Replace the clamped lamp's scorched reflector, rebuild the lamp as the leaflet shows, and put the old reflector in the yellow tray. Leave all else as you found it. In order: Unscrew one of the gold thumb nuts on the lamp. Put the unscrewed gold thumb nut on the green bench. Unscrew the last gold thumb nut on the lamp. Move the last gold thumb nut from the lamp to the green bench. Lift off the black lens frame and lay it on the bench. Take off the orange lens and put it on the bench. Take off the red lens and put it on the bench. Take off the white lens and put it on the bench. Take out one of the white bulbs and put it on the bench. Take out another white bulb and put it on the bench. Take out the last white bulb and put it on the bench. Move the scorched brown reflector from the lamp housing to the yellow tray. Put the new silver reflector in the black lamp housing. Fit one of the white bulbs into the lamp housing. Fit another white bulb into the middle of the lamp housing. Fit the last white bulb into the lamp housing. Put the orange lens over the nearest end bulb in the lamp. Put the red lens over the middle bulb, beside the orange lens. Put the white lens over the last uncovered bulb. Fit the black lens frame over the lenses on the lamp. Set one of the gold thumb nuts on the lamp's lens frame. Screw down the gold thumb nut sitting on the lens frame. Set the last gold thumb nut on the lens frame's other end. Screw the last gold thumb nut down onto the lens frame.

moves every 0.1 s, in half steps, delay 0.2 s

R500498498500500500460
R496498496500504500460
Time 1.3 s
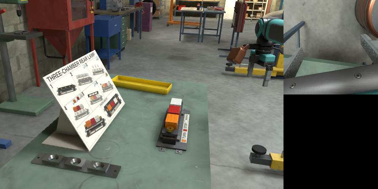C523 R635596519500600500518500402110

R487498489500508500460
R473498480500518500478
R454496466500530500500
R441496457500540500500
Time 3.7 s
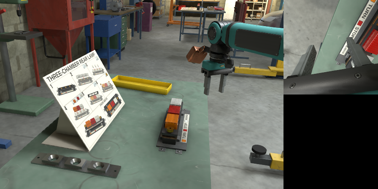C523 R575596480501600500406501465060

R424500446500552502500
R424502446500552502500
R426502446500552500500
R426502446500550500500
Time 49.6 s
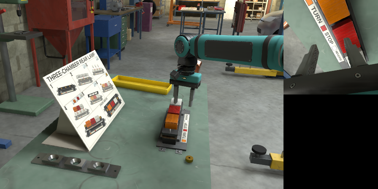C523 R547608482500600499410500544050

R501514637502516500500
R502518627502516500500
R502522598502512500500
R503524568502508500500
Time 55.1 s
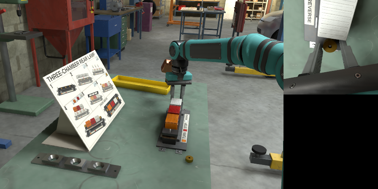C523 R547621519500600500401500483034

R502478498500576500466
R502490498500606500500
R502496498500620500500
R502496498500624500500
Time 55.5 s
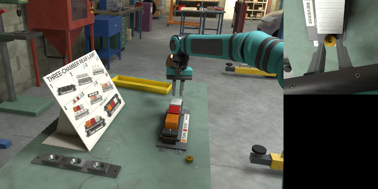C523 R547615518500600500400500507011

R502498498500626500500
R502498498500626500500
R502500498500618500500
R502512498500586498500
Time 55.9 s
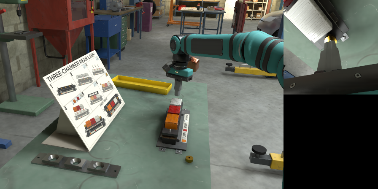C523 R547615518500600500427500568000

R502526500500550498500
R502534500
R502534500500498500500
R502522498500454500500
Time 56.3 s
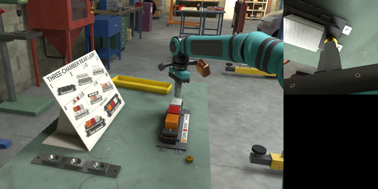C523 R547617518500600500465500594000

R502510498500408500500
R502510498500372500500
R502510498500354500500
R502510498500348500500
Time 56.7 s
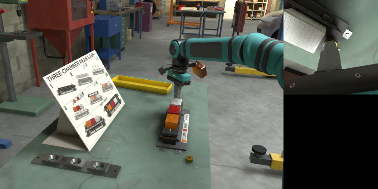C523 R547620518500600500442500581000

R502510498500346500500
R502510500500346500500
R502510500500346500500
R502510500500346502500
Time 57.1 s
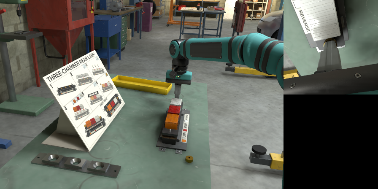C523 R547620518500600500401500513000

R502510500500348502500
R500510500500348502500
R500512500500346500500
R500512500500346500500
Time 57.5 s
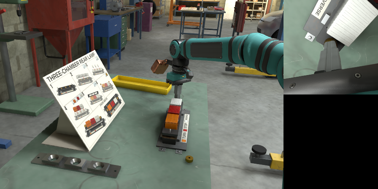C523 R547620518500600500424500435000

R500512500500346500500
R500512500500346500500
R498512500498346500500
R498512500498346500500
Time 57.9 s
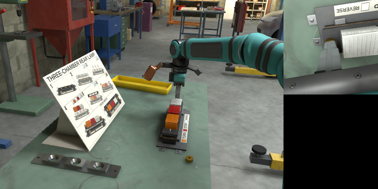C523 R547620518500600500498500400000

R498512500498348500500
R498512500498348502500
R498512498500346500500
R498512498500346500500
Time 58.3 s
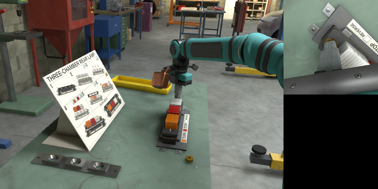C523 R547620518500600500573500431000

R498512498500354500500
R498512498498394500500
R498512496498438500500
hold
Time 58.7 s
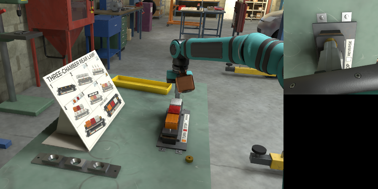C523 R547619519500600500600500506000

hold
hold
hold
R498500496
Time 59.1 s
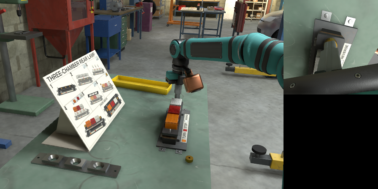C523 R547619519500600500597500524000

R498490496500508500500
R498488496500546500500
R500488496500590502500
R504490498500626502500
R504494498500644502500
R502496498500650500500
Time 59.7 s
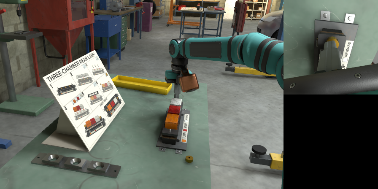C523 R546619518501600500600499504000

R502496498500652500500
R502496498500652500500
R502498498502650500500
R502498498502650500500
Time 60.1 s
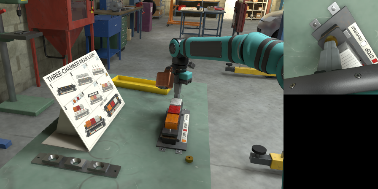C523 R546618518501600500572499431000

R502498498502650500500
R502496498502652502500
R502496498502652502500
R502496498502652500500
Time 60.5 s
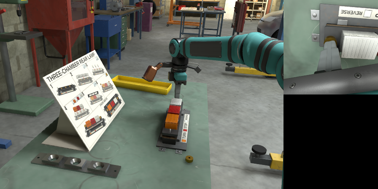C523 R547618518501600500498500400000

R502498498500652500500
R502498500500650500500
R502498500502650500500
R502496498502650500500
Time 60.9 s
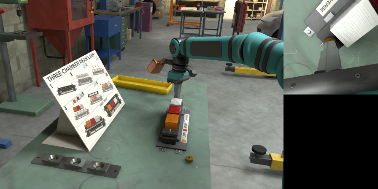C523 R547618518500600500431500427000

R502496498502652500500
R502498498500652500500
R502498498500652500500
R502498498500652500500
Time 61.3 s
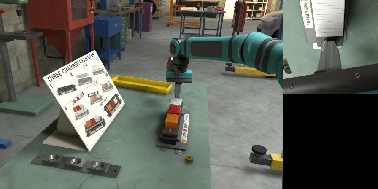C523 R547618518500600500401500513000

R502496498500650498500
R502496498500650500500
R502498500498650500500
R502498500498652500500
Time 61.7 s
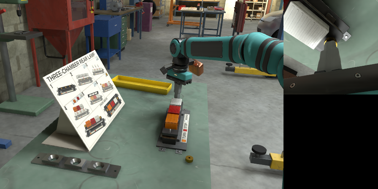C523 R547618518500600500443499582000

R502498500498652500500
R502498498500652500500
R502500498500644500500
R502508498500604500500
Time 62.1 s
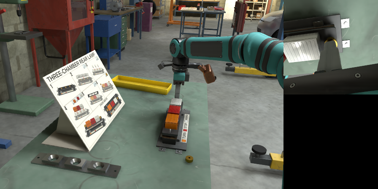C523 R547618519500600500523500597000

R502518498498552500500
R502518498498478500500
R502512498500416500500
R502512498500374500500
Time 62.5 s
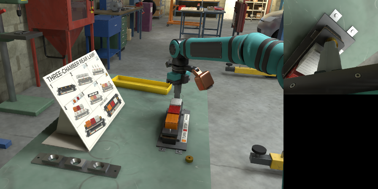C523 R547620518500600500576500565000

R502512498500354500500
R502512500500348500500
R502512500500346500500
R502512500500346500500
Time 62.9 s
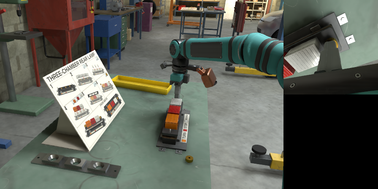C523 R547619518500600500533500594000

R502512500500346500500
R500512500502346500500
R500512500502346502500
R500512500500346502500
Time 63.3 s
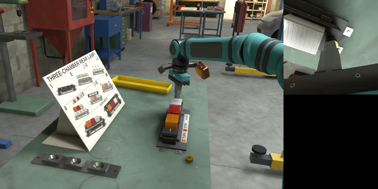C523 R547619518500600499452501588000

R500512500500346502500
R500512500500346500500
R498512500500346502500
R498512500500346502500
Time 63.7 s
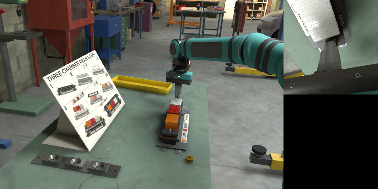C523 R547619518500600500406501533000

R498512500500346502500
R498512500500346502500
R498512498500346502500
R498512498498346502500
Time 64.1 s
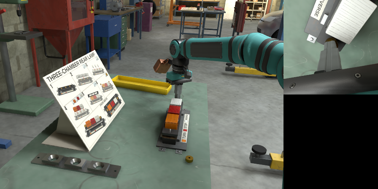C523 R547619518501600500418501443000

R498512498498346502500
R498512498498346500500
R498512496498346500500
R498512496498346500500
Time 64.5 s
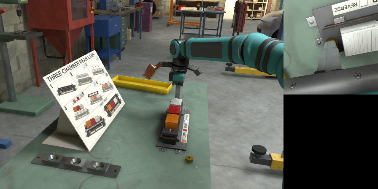C523 R547619519500600500487500401000

R498512496498346500500
R500512496498346500500
R500514496498346500500
R500514496498346500500
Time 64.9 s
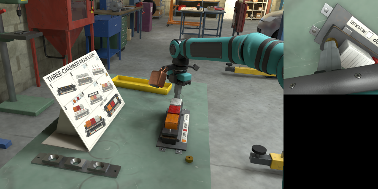C523 R547619519500600501556500417000

R500514496498352500500
R500514496498392500500
R502514496498436500500
hold
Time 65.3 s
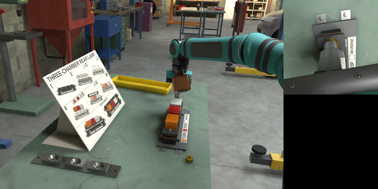C523 R547619519500600500600500497000

hold
hold
hold
R502500498500500500500
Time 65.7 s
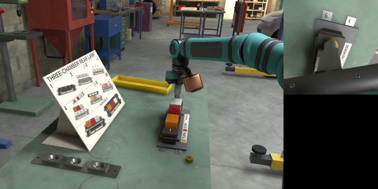C523 R547619519500600500597500524000

R502490498500506500500
R502488496500542500500
R502488496500584500500
R502490496500618500500
R502494498500634500500
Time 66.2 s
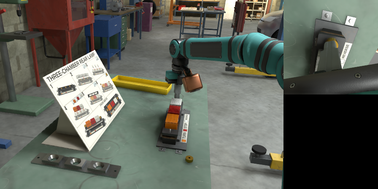C523 R547619519500600500598500519000

R502496500500638500500
R502496498500640502500
R502498498502640502500
R502498498502640502500
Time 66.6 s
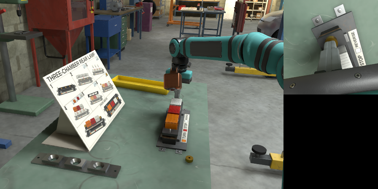C523 R547618518501600500588499453000

R502498498500640500500
R502496498500640500500
R502496498500642500500
R502496498502642500500
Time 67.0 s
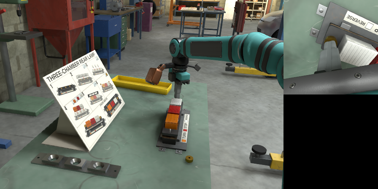C523 R547618518500600500530500405000

R502498498502640500500
R502498498502640500500
R502498498502640500500
R502496498502640500500
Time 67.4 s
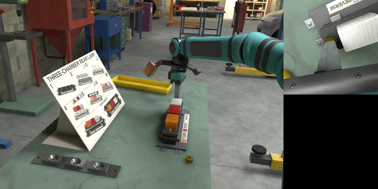C523 R547618518500600499454500411000

R502496498502640500500
R502498498500640500500
R502498498500640500500
R502498498500640500500
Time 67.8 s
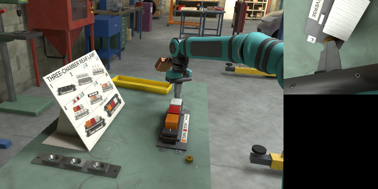C523 R547618518500600500405500469000

R502498498500640500500
R502496498500642500500
R502496500500642500500
R502496500500640498500
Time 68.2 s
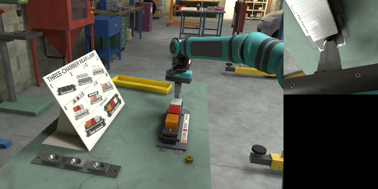C523 R547618518500600500410500544000

R502498500500640498500
R502498498500640500500
R502498498500640500500
R502498498500634500500
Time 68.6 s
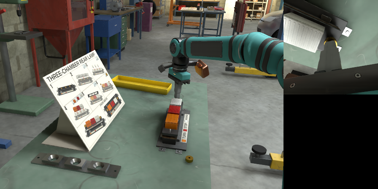C523 R547618518500600500467500594000

R502508498498598500500
R502518498498548500500
R502518498498476500500
R502512500500414500500
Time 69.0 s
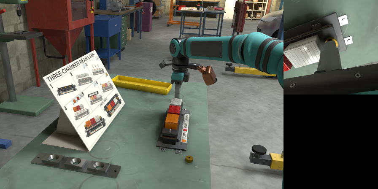C523 R547618518500600501532499595000

R502512500500374500500
R502512500500354500500
R502512500500348500500
R502512500500346500500
